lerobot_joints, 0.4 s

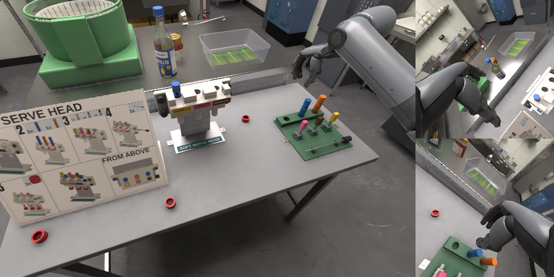R joints 48 59 -28 87 66 -71 8, 697 -318 192, 1 -1 -100, 95 32 1, 33, tips 16 22 124, 26 71 125, 6 72 125, -13 40 67. L joints 101 71 -53 79 -95 96 -150, 577 193 484, 0 0 -100, -100 0 0, 96, tips 17 13 122, 29 -106 123, 6 -107 125, -18 -107 121. Torso joints 600. Base. Head 0 50. Camera 128 0 552, 65 0 -76, 0 -100 0
{"right_j1.pos": 48.4, "right_j2.pos": 58.8, "right_j3.pos": -28.0, "right_j4.pos": 87.5, "right_j5.pos": 65.8, "right_j6.pos": -71.4, "right_j7.pos": 8.2, "right_grip.pos": 35, "right_thumb_x.pos": 16.3, "right_thumb_y.pos": 21.8, "right_thumb_z.pos": 123.6, "right_index_x.pos": 25.8, "right_index_y.pos": 71.4, "right_index_z.pos": 124.6, "right_middle_x.pos": 5.6, "right_middle_y.pos": 71.7, "right_middle_z.pos": 124.8, "right_ring_x.pos": -13.1, "right_ring_y.pos": 40.1, "right_ring_z.pos": 66.9, "left_j1.pos": 101.5, "left_j2.pos": 71.3, "left_j3.pos": -53.3, "left_j4.pos": 78.7, "left_j5.pos": -95.0, "left_j6.pos": 96.1, "left_j7.pos": -149.6, "left_grip.pos": 100, "left_thumb_x.pos": 16.9, "left_thumb_y.pos": 12.6, "left_thumb_z.pos": 122.0, "left_index_x.pos": 29.1, "left_index_y.pos": -106.0, "left_index_z.pos": 123.5, "left_middle_x.pos": 5.6, "left_middle_y.pos": -106.9, "left_middle_z.pos": 124.6, "left_ring_x.pos": -18.0, "left_ring_y.pos": -107.0, "left_ring_z.pos": 121.0, "t1.pos": 600.4, "forward.pos": 0.0, "left.pos": 0.0, "turn_left.pos": 0.0, "pan.pos": -0.1, "tilt.pos": 49.5}

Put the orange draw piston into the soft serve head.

{"right_j1.pos": 48.9, "right_j2.pos": 57.9, "right_j3.pos": -26.6, "right_j4.pos": 70.9, "right_j5.pos": 70.9, "right_j6.pos": -67.1, "right_j7.pos": -8.2, "right_grip.pos": 35, "right_thumb_x.pos": 16.4, "right_thumb_y.pos": 21.9, "right_thumb_z.pos": 123.6, "right_index_x.pos": 25.9, "right_index_y.pos": 71.4, "right_index_z.pos": 124.6, "right_middle_x.pos": 5.6, "right_middle_y.pos": 71.6, "right_middle_z.pos": 124.9, "right_ring_x.pos": -13.2, "right_ring_y.pos": 40.1, "right_ring_z.pos": 67.0, "left_j1.pos": 101.5, "left_j2.pos": 71.3, "left_j3.pos": -53.4, "left_j4.pos": 78.7, "left_j5.pos": -95.0, "left_j6.pos": 96.1, "left_j7.pos": -149.6, "left_grip.pos": 100, "left_thumb_x.pos": 16.8, "left_thumb_y.pos": 12.6, "left_thumb_z.pos": 122.0, "left_index_x.pos": 29.1, "left_index_y.pos": -106.0, "left_index_z.pos": 123.5, "left_middle_x.pos": 5.6, "left_middle_y.pos": -106.9, "left_middle_z.pos": 124.6, "left_ring_x.pos": -18.0, "left_ring_y.pos": -107.0, "left_ring_z.pos": 121.0, "t1.pos": 600.4, "forward.pos": 0.0, "left.pos": 0.0, "turn_left.pos": 0.0, "pan.pos": -0.1, "tilt.pos": 49.5}
